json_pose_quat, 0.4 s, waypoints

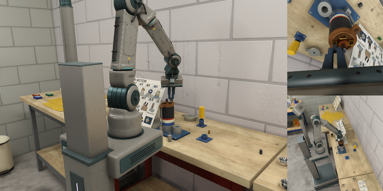R 424 -12 207, 27 20 -94, -61 79 0, 8. Base. Camera -626 -652 500, 76 61 -22, 62 -79 -3
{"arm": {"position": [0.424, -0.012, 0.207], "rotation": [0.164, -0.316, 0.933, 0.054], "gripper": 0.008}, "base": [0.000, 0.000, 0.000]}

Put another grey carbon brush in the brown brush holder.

{"arm": {"position": [0.424, -0.012, 0.200], "gripper": 0.000}}
